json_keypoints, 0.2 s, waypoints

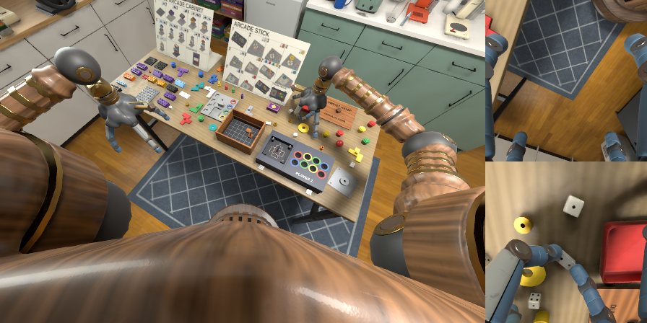R 701 -258 820, 0 0 -100, 38 -92 0, 24, tips 0 -21 179, 137 0 165, 0 22 179, -132 0 169. L 416 456 968, 0 0 -100, -64 -77 0, 195, tips 0 110 179, 110 0 179, 0 -110 179, -110 0 179. Base. Camera 85 17 1523, 41 4 -91, 11 -99 1
{"right": {"points": [701.1, -258.0, 940.0, 692.7, -237.5, 820.1, 709.5, -278.2, 820.0], "thumb": [0.0, -21.4, 178.9], "index": [137.5, 0.3, 165.0], "middle": [-0.2, 22.2, 178.8], "ring": [-132.0, -0.2, 168.9]}, "left": {"points": [415.6, 456.1, 1088.5, 346.9, 373.0, 968.6, 484.8, 538.5, 968.4], "thumb": [0.0, 109.7, 178.8], "index": [109.8, 0.0, 178.8], "middle": [0.0, -109.8, 178.8], "ring": [-109.8, 0.0, 178.8]}, "base": [0.0, 0.0, 0.000]}

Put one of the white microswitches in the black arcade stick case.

{"right": {"points": [700.2, -258.1, 955.0, 694.6, -244.3, 835.1, 705.9, -271.6, 835.0], "thumb": [0.0, -18.5, 177.3], "index": [138.1, 0.3, 164.7], "middle": [-0.2, 16.7, 176.4], "ring": [-137.3, -0.2, 164.6]}, "left": {"points": [415.5, 456.3, 1088.5, 346.8, 373.2, 968.6, 484.7, 538.7, 968.3]}}
